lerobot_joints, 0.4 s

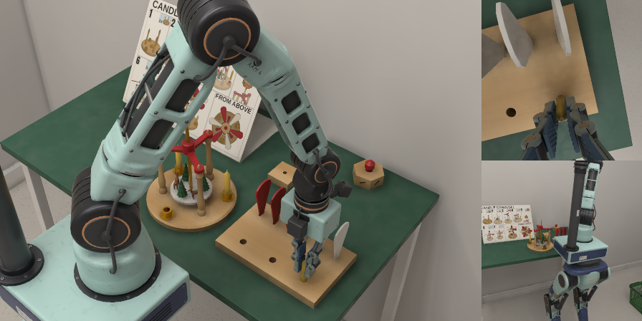R joints 41 26 9 131 -11 23 -24, 332 -192 68, 0 -1 -100, 2 -100 1, 13. Torso joints 369. Base. Camera -363 -606 1061, 57 48 -67, 64 -77 0
{"j1.pos": 40.7, "j2.pos": 25.6, "j3.pos": 9.4, "j4.pos": 131.2, "j5.pos": -10.5, "j6.pos": 23.5, "j7.pos": -23.6, "grip.pos": 9, "t1.pos": 369.5, "forward.pos": 0.0, "left.pos": 0.0, "turn_left.pos": 0.0}

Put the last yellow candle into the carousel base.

{"j1.pos": 41.7, "j2.pos": 20.1, "j3.pos": 11.2, "j4.pos": 131.7, "j5.pos": -8.4, "j6.pos": 28.4, "j7.pos": -24.7, "grip.pos": 0, "t1.pos": 369.5, "forward.pos": -0.1, "left.pos": 0.2, "turn_left.pos": 0.0}
